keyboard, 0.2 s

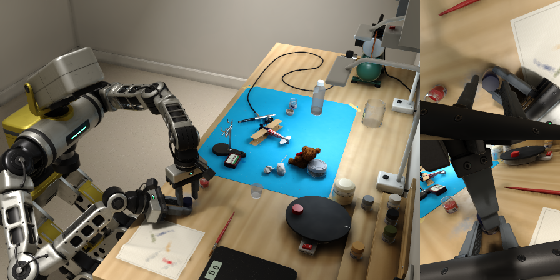R -68 921 1006, 89 37 27, 29 0 -96, 29. L -60 889 1010, 0 100 0, -82 0 -57, 39. Camera 935, 0 56 83, 100 -1 0

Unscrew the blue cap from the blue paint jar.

R> x29 L> f1 e22
